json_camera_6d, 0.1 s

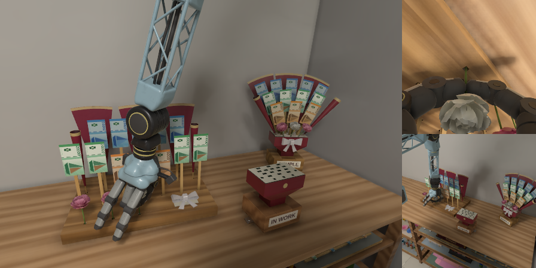R -189 214 652, -21 90 38, -39 27 -88, 0, tips 0 -15 157, 30 114 165, 0 5 159, -30 114 165. Base. Camera 490, 3 -94 -33
{"arm": {"position": [-0.189, 0.214, 0.652], "rotation": [0.895, 0.331, -0.299, -0.394, 0.275, -0.877], "gripper": 0.000, "thumb": [0.000, -0.015, 0.157], "index": [0.030, 0.114, 0.165], "middle": [0.000, 0.005, 0.159], "ring": [-0.030, 0.114, 0.165]}, "base": [0.000, 0.000, 0.000]}

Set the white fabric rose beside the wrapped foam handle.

{"arm": {"position": [-0.188, 0.196, 0.647], "rotation": [0.895, 0.331, -0.299, -0.394, 0.275, -0.877], "gripper": 0.000, "thumb": [0.000, -0.006, 0.152], "index": [0.030, 0.106, 0.170], "middle": [0.000, -0.010, 0.150], "ring": [-0.030, 0.106, 0.170]}, "base": [0.000, 0.000, -0.001]}
